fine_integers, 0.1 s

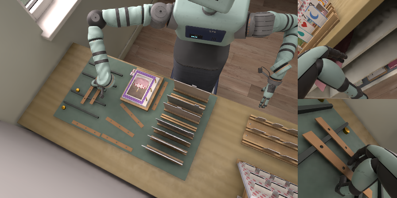R 462 -520 780, 0 0 -100, -18 -98 0, 17, tips 14 19 90, 14 60 91, 5 37 62. L 287 383 721, -1 0 -100, -100 0 1, 81, tips 13 10 103, 18 -89 104, 3 -90 105. Base. Camera 839 -5 1832, -34 -19 -92, -26 96 -10
46152,-52011,78023,-31271,2909,-21,1672,1382,1885,9045,1415,5977,9124,526,3656,6244,28706,38276,72091,22182,-22168,-33,8060,1270,1032,10331,1783,-8904,10426,343,-8953,10525,0,0,0

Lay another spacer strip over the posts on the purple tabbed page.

46167,-51987,78025,-31272,2907,-21,1524,1384,2130,9046,1416,5732,9123,525,3726,6248,28717,38274,72085,22177,-22162,-32,8060,1270,1032,10331,1783,-8904,10426,343,-8953,10525,10,-1,0
